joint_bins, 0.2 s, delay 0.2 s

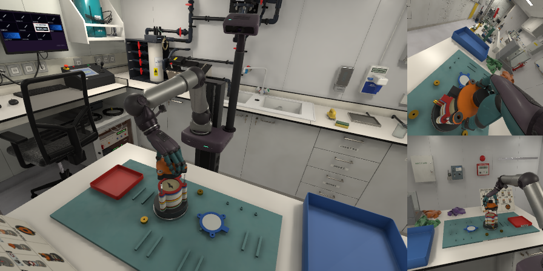R joints -13 39 -21 58 50 88 -96, 611 140 225, 0 1 -100, 1 100 1, 85, tips 15 -2 125, 21 100 126, 3 97 126, -12 95 121, -28 93 108. Torso joints 695. Base. Camera 1087 473 661, -81 -35 -47, -43 90 6

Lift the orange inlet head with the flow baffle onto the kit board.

134 133 128 120 131 128 133 187 128 128 128 128 128 128 128 128 128 128 128 128 128 128 128 128 128 128 128
